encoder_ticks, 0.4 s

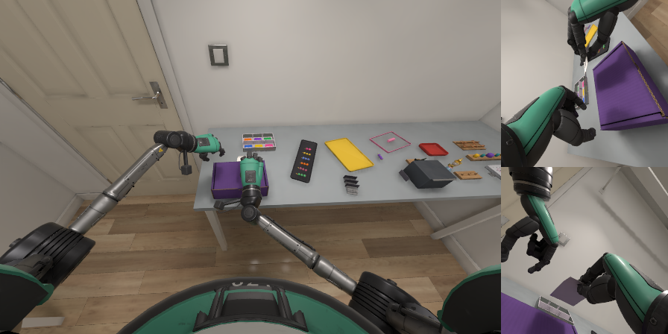R joints 12 10 -52 86 85 51 -74, 524 17 182, 91 2 -42, 42 1 91, 0, tips 15 39 124, 21 49 125, 4 51 125, -12 47 121, -27 49 109. L joints 31 33 -33 88 -121 53 127, 566 151 151, 38 5 -92, -38 92 -10, 26, tips 15 -19 125, 16 -76 126, 6 -43 74, -10 -40 66, -22 -39 60. Torso joints 385. Base. Head 0 48. Camera 85 3 641, 66 0 -75, 0 -100 0
2188,2161,1453,3022,3019,2633,1211,0,15,39,124,21,49,125,4,51,125,-12,47,121,-27,49,109,2401,2424,1675,3048,672,2654,3498,26,15,-19,125,16,-76,126,6,-43,74,-10,-40,66,-22,-39,60,385,0,0,2048,2048,2595

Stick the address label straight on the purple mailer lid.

2190,2163,1454,3020,3020,2631,1215,0,16,53,119,20,45,123,4,47,123,-12,48,121,-27,49,109,2405,2420,1672,3043,668,2656,3499,26,15,-19,125,16,-76,126,6,-43,75,-9,-40,66,-21,-38,59,385,-15,20,2080,2048,2594
